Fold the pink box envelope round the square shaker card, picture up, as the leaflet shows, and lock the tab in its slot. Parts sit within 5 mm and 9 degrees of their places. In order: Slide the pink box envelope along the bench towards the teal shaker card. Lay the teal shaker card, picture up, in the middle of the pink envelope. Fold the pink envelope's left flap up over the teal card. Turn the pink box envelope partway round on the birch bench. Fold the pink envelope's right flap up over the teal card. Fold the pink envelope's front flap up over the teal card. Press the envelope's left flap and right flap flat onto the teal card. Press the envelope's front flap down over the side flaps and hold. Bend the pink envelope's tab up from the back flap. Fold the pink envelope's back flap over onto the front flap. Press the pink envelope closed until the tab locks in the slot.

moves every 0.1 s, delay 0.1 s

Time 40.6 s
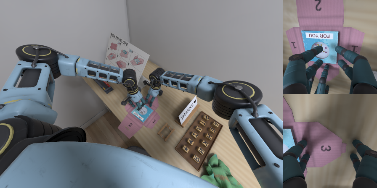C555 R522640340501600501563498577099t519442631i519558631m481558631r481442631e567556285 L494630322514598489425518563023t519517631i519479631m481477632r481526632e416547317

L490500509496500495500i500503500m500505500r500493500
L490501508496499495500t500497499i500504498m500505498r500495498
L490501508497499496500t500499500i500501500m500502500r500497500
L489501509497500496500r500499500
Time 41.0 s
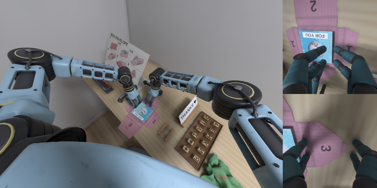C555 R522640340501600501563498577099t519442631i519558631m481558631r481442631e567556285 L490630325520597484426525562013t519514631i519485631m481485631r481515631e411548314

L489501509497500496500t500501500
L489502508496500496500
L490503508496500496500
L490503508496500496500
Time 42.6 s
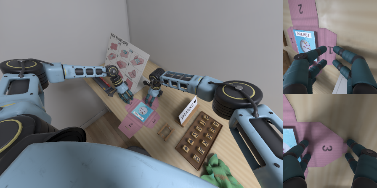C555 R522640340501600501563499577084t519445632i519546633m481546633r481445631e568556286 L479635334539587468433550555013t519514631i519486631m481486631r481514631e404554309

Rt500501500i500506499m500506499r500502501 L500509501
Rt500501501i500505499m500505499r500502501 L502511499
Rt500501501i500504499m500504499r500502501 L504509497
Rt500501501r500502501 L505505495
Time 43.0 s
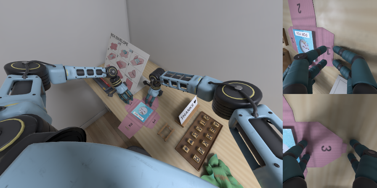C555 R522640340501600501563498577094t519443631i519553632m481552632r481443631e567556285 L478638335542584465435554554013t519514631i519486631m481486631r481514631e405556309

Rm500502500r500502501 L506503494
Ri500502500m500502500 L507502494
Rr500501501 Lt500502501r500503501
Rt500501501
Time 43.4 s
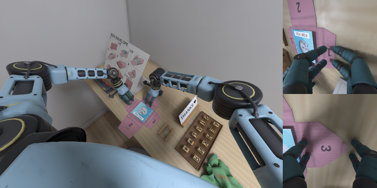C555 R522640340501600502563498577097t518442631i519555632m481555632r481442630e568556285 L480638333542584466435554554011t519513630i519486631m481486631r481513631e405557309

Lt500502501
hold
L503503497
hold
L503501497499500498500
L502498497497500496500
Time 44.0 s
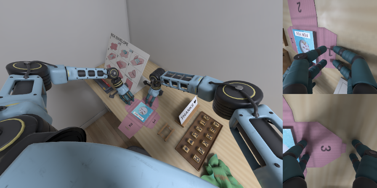C555 R522640340501600502563498577098t518442631i519556632m481556632r481442631e568556285 L480638333541584466435554554013t519514631i519486631m481486631r481514631e405556309

L503495497495500494500t500501501r500501501
L503493497495500494500
L504491496496500495500t500498500r500498500
L506490495t500496499r500496499
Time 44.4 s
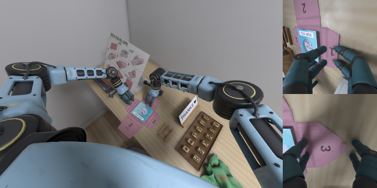C555 R522640340501600502563498577099t518442631i519556632m481556632r481442631e568556285 L480636333546580462438559551017t519519633i519486631m481486631r481519633e404557308

L508490493499500499500t500495499r500494499
L511492492501500501500t500493498r500493498
L509492494502500503500t500492498r500491498
L503490498504500505500t500491498r500490497
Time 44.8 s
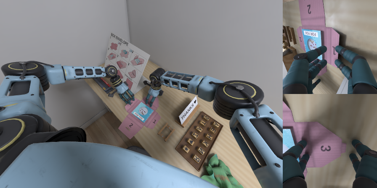C555 R523640340501600502563498578099t518442631i519556632m481556632r481442631e569556285 L482633332546581463437559551017t519519633i519486631m481486631r481519633e404556308

L497495503503500504500t500492498
L490504509r500494498
L488509510501500501500t500501500r500500499
Lt500503501r500503501
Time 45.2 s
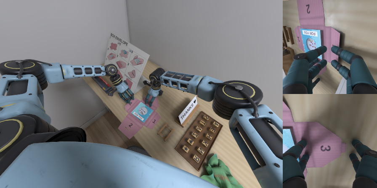C555 R522640340501600502563498577099t518441631i519556632m481556632r481441630e567556285 L480632333542584466435555553008t519510630i519486631m481486631r481510630e403554308

Lt500504501
R500511498 Lr500503501
L500500500
hold
L500501500
L500508499
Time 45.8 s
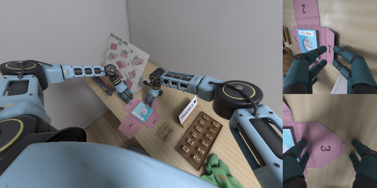C555 R522640340501600502563498577099t518441631i519556632m481556632r481441630e568556285 L478634334542584466435554553013t519514631i519486631m481486631r481514631e403555308

L501514497
L508514492e507503505
L515509487501500502500
L518499485505500506500
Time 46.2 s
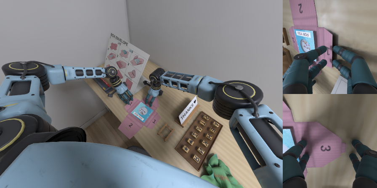C555 R522640340501600502563498577099t518441631i519556632m481556632r481441630e568556285 L479637333542584466435554553013t519514631i519486631m481486631r481514631e404556308

L517491486508500510500
L514487488511500513500
L514485489512500515500
L516485487512500516500r500499500
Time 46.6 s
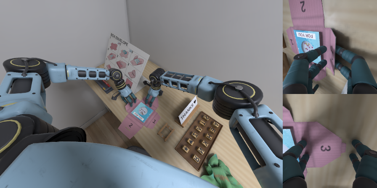C555 R522640340501600502563498577099t518441631i519556632m481556632r481441630e568556285 L484636329534590473430543557013t519515632i519486631m481486631r481515631e406553310

L520485484513500516500
L524490481514500517500t500499499r500498500
L527497479514500517500e548485523
L527506479514500517500e555490523
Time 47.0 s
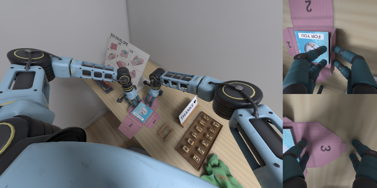C555 R522640340501600502563498577099t518441631i519556632m481556632r481441630e568556285 L490631324515598487424520562013t519515631i519486631m481486631r481515631e413548315

L524511481513500515500
L515512487509500511500r500498499
L505509496
L495504503
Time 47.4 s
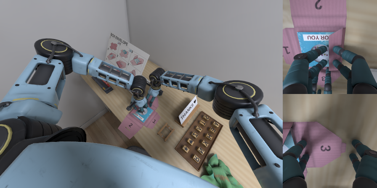C555 R522639340501600502563498577099t518441631i519556632m481556632r481441630e567556285 L497634318497600502423497563012t519514631i519486631m481486631r481515631e430545322

L489501508
L486501511
L485503512m500501499
L487506510i500503499r500502501
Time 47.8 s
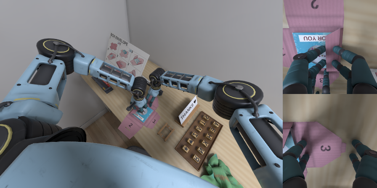C555 R522639340501600502563498577099t518441631i519556632m481556632r481442630e567556285 L495634320496600503423495563015t519514631i519483632m481484632r481511630e429545322

L491506507i500505498m500505498r500504502
L495499504499500499500t500501501i500506498r500503502
R500510499 L498488502499500498500t500497499i500509497m500508497r500496499
R500501498 L499475501498500497500t500495498i500510496m500510496r500492497
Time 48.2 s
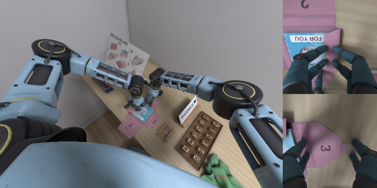C555 R522639340501600502563498577099t518441631i519556632m481556632r481441630e568556285 L492635323496600503423495563013t519514631i519485631m481485631r481513630e426545321

R500492498 L499470500497499496500t500500501i500499501m500499501r500502501
R500490498r500502501 L500476499i500495502
R500491499t500502500i500498500m500499500r500503501 Lt500503501i500494502r500506502
Rt500499499i500501499m500502499r500499499 Lt500501500
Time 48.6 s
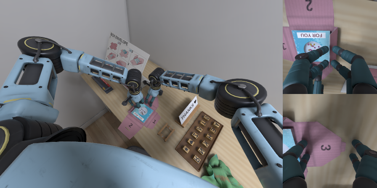C555 R522638339503600504563495577098t518443632i519556632m481556632r481443631e568554285 L492626322500600500422500563009t519513631i519489630m481489630r481511631e422542318

Rr500499499 L501499499
Rt500499500r500498500
Rm500501500r500499500
Ri500501500
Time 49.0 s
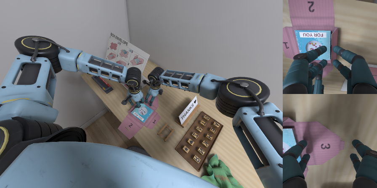C555 R522637340505600505563493577099t518442631i519557631m481558631r481442631e568553285 L492625322500600500422500563012t519514631i519486631m481486631r481514631e421542318

hold
R501500498 L501500498
hold
R501501499
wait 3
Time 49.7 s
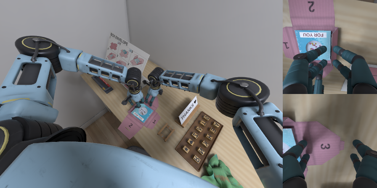C555 R522637340505600505563493577100t518442631i519558631m481558631r481442631e568553285 L492625322500600500422500563012t519514631i519486631m481486631r481514631e421542318

R498493485502500504500 L491497496500509500500t500506500i500494500m500493500r500506500
R494487470504499508500 L481494493499517500500t500518500i500482500m500482500r500518500e483493492
R490485454506499511500 L474492492499522500500t500528500i500472500m500471500r500528500e476495488
R487487444507499513500 L471492493499524501500t500535500i500465500m500464500r500535500e473496486
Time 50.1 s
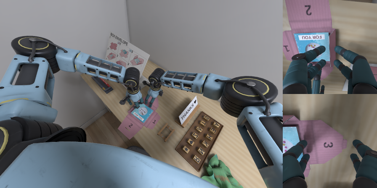C555 R521635336501600507563494577100t518442631i519558631m481558631r481442631e573551284 L489625321500600500428500569025t519521631i519480631m481480631r481520632e418541317

R486491439507499514500 L470493495499525501500t500529499i500467499m500467499r500533499e471500484
R486494439506499515500 L470494498499525501500t500520499i500478499e472500483
R487499443506499515500 L470496499499525501500e475500483
R489503451506499514500 L470497500499525501500
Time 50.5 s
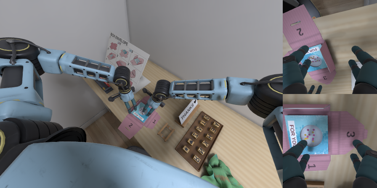C555 R517632320488598515563495577100t518442631i519558631m481558631r481442631e587546280 L481622320500600499447501585094t519556631i519446632m481446632r481554632e408540312

R492510467504499511500 L472498500499525501500i500498500m500498500
R496515482 L475499501499525501500
R499518493 L480501501500525501500
R500516497 L486501501500525501500
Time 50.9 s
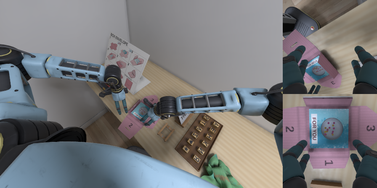C555 R513635306474594522563499578100t518442631i519558631m481558631r481442631e593548276 L469622321499600498477502597108t519562631i519438631m481438631r481562631e400541305

R499511499500503500500 L492501500499524500500
R499505500500507500500 L497500499499524500500
R499503500500512500500 L500500499499525501500
R498503501500515500500 L501500499499525501500
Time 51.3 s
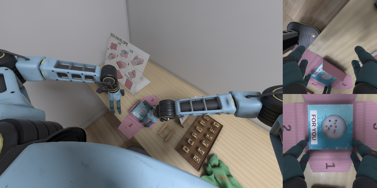C555 R513638306474594522565500576100t518442631i519558631m481559631r481442631e593551277 L466622321498600497506503600108t519562631i519438631m481438631r481562631e397542303

R497503501500518500500 L501500499499525501500
R496502502500520500500 L500499499499524500500e503496502
R495502502500522501500m500498501r500501501 L500499499500524500500
R494502503501523501500 L500499499500525500500
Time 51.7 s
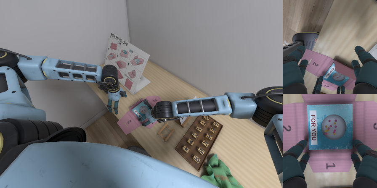C555 R512639306479594526578500563100t518442631i519558631m481559631r481442631e591554277 L466622321496600497535504594108t519562631i519438631m481438631r481562631e398542304

R494502504501523500500m500497501 L501500499499525500500
R493502505501523500500m500496501 L501500499499525500500
R493503505500523500500 L501500500499525500500
R493503506500522500500 L500499499500525501500e500503501
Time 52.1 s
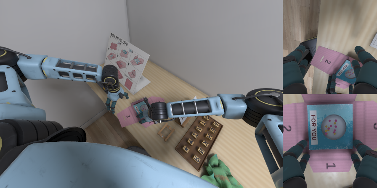C555 R510638308486594531591500541100t518442631i519558631m481559631r481442631e587558279 L466622321496600497561505579108t519562631i519438631m481438631r481562631e399541304

R494502505500521500500m500496501 L500499499500524501500
R494502506501519500500 L500500499499524500500
R495502505501516500500m500495501 L501500500499524500500
R496501504501513500500 L500500499499525500500
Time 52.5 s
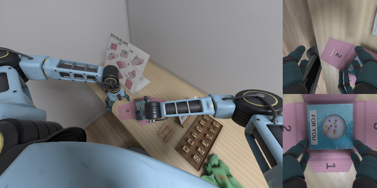C555 R508639310493594533598500519100t518442631i519558631m481559631r481442631e582561280 L466622321494600498581506558108t519562631i519438631m481438631r481562631e399542305

R497497503501509500500m500495501 L500499499499525500500
R499491501 L500499499499525500500
R500485500 L501499499499524501500
R501482499m500500501 L501499499500523501500
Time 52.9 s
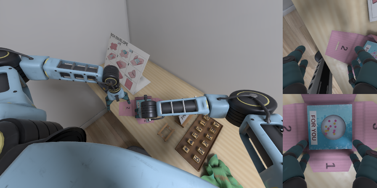C555 R507638311497594534600500507100t518442631i519558631m481556631r481442631e580562281 L466622321494600498595506532108t519562631i519438631m481438631r481562631e399542304

R501486499m500502500 L501499498500517500500
Rm500503499 L501499499500509500500
Rm500502499 L500500499
hold
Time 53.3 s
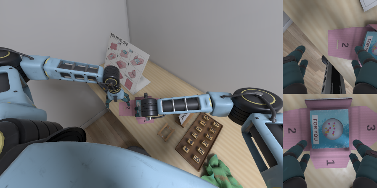C555 R507633311498594534600500507100t518442631i519558631m481556632r481442632e580560281 L466622321493600499599507511108t519562631i519438631m481438631r481562631e399542305

hold
hold
R501496499501506503500t500511500i500487500m500488500r500511500 L499499498
R501493498501512506500 L497499498
R501491498501516509500t500511500i500488500m500488500r500510500 L495500498
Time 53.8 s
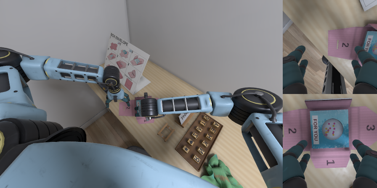C555 R507633311498594535600501505095t518445631i519556631m481555631r481445632e581560281 L466622321493600499599507511108t519562631i519438631m481438631r481562631e399542305

R501491497502518510500t500511500i500488500m500488500r500510499 L494501498
R502491497502518510500t500511500i500488500m500488500r500510500 L495503499
R503491496502518510500t500511500i500488500m500488500r500511500 L498504499
R504491495501518509500t500511500i500488500m500488500r500512500 L501505499
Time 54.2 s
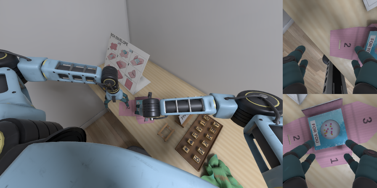C555 R507630311495593537598512485064t518460631i519540631m481540631r481458631e584561279 L464623321493600499599507511108t519562631i519438631m481438631r481562631e398543303

R504491493501518509500t500512500i500488500m500488500r500512500e508503496 L504506499
R504492491501519509500t500512500i500488500m500488500r500512500 L505506500
R505494489502519510500t500513500i500488500m500488500r500513500 L506505500
R505497489502518510500t500511500i500488500m500488500r500513500 L507505500500501500500
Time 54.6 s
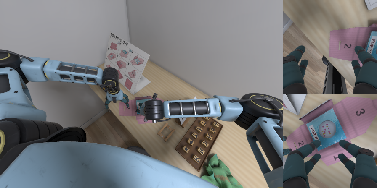C555 R508627309493592540591522465036t518474632i519526631m481526631r481471632e587563278 L464625321493600499599507511108t519562631i519438631m481438631r481562631e399543304

R506499488502518509500t500506500i500495500m500494500r500508500 L507505499
R505501488501518509500t500504500i500495500m500495500r500506500 L507504499
R504503488501518509500t500504499i500496499m500496499r500505499 L507504500
R503504488502518510500t500507498i500491497m500491497r500509497 L507504500
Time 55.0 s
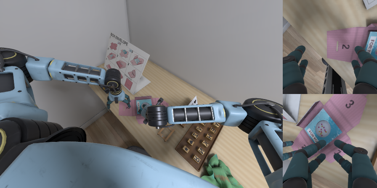C555 R510626305492590543578533447016t518485632i519517631m481516631r481483632e590566275 L466626321493600499599507510108t519562631i519438631m481438631r481562631e401543306

R503505488502519510500t500500499i500499500m500499500r500502500 L507505500
R502506488502519509500 L507504499
R501507489501518509500t500497501 L507504499e510498507
R500508490501518509500 L507504500
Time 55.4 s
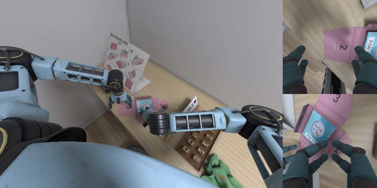C555 R510627302491588546563541434008t518488630i519512630m481512630r481488630e591572272 L468628321493600499599507510108t519562631i519438631m481438631r481562631e403544308

R500508490501518510500r500499500 L507504500
R499508491502518510500 L506504500
R499508491502518509500 L506503499
R499508492502519509500e495515493 L505503499501501500500
